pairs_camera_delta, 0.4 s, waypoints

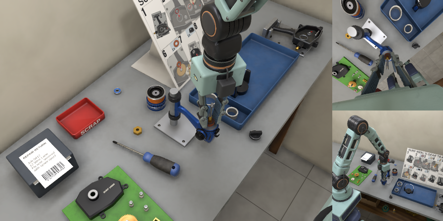R 106 16 778, 2 63 78, 94 -27 20, 22. Base. Camera 746, -2 -62 -78

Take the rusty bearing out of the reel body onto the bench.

position x=+0 y=-5 z=-5 rotation rx=+1.0 ry=+32.5 rz=+40.5 grip=-22 | base forward=+0 left=+0 turn_left=+0.0
